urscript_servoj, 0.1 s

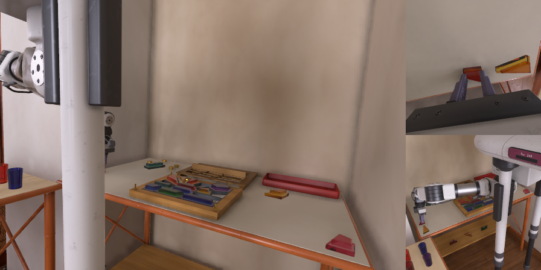R joints -74 97 114 88 89 66 86, 706 336 25, 2 12 -99, -98 18 0, 28. Torso joints 637. Base. Camera -113 -375 297, 96 28 -10, 29 -96 6
servoj([-1.2955, 1.6939, 1.9941, 1.5417, 1.5595, 1.1587, 1.5072])
rq_move(189)
set_torso([0.637])
set_base([0.000, 0.000, 0.0000])

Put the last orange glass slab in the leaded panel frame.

servoj([-1.3049, 1.7143, 1.9800, 1.5585, 1.5458, 1.1712, 1.5066])
rq_move(255)
set_base([0.000, 0.000, 0.0001])
